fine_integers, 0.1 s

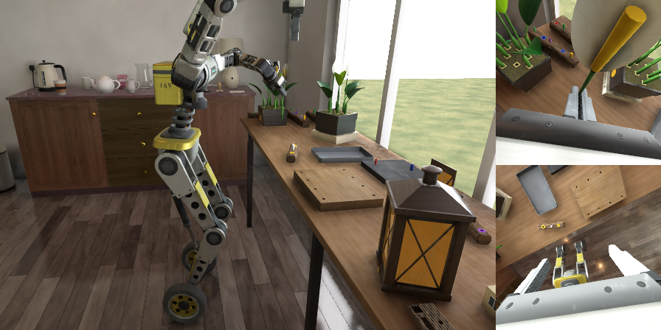R 428 -185 1303, 0 0 -100, 0 -100 0, 110. L 419 371 1022, 53 49 -69, 68 -73 0, 4. Base. Camera 354 -1485 1315, -6 93 -35, 100 7 1
42776,-18520,130320,-31407,37,-15,11000,41893,37060,102246,-24649,-9765,-10525,375,0,0,0

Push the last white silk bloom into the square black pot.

42776,-18518,130315,-31409,36,-11,11000,42115,37293,102465,-24700,-9773,-10463,0,0,-3,1
